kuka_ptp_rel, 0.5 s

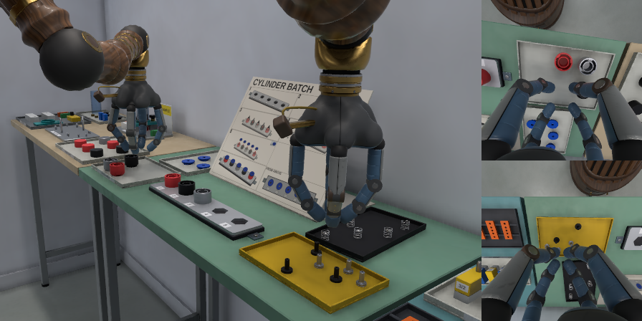R joints 81 61 -109 115 55 -86 -5, 519 -384 115, 0 0 -100, 71 70 0, 18, tips 0 -19 179, 18 0 178, 0 19 179, -18 0 178. L joints -58 40 102 111 -40 -99 -93, 526 341 79, -1 0 -100, -79 61 0, 46, tips 0 33 179, 33 0 179, 0 -33 179, -33 0 179. Torso joints 551. Base. Camera 11 -828 371, 58 77 -26, 80 -60 1

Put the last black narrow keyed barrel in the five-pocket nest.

R: PTP_REL {A1 0.12, A2 -0.01, A3 -0.06, A4 -0.06, A5 -0.01, A6 0.12, A7 -0.14}
R: GRIP(18.2)
L: PTP_REL {A1 8.16, A2 -0.59, A3 -1.15, A4 -3.97, A5 0.91, A6 1.86, A7 2.43}
L: GRIP(46.5)
